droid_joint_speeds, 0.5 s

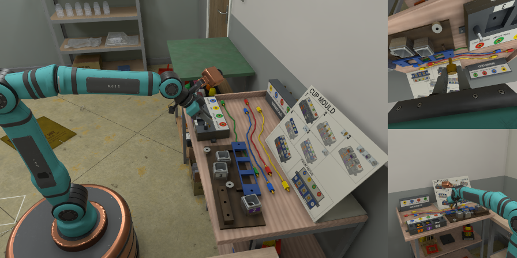R joints -18 -10 109 -6 39 9, 673 178 1026, 66 14 -74, -21 98 0, 22. Camera 706 -725 1671, -8 79 -61, 99 10 0

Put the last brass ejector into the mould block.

[-0.37, 0.09, 0.08, -0.37, -0.09, 0.53, 1.00]
